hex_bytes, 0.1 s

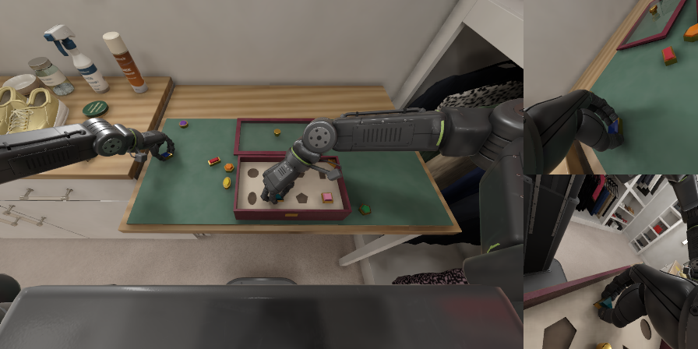R 40 476 231, -3 100 -2, -87 -3 -49, 16, tips 12 22 104, 20 47 106, 5 53 105, -9 36 47, -18 35 43. L -314 513 408, 2 100 3, -43 4 -90, 21, tips 12 -21 105, 20 -54 105, 5 -54 106, -8 -34 56, -18 -33 50. Base. Head 0 57. Camera 539, 0 84 54, 100 0 0

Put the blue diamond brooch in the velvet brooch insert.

800800800800800800FE37F77EB80480A81980C7FF8128098008008008008008008037FD7D87FF80281DF458017CA7F27F98167F88008177F58008007F28068007F3800800800800800
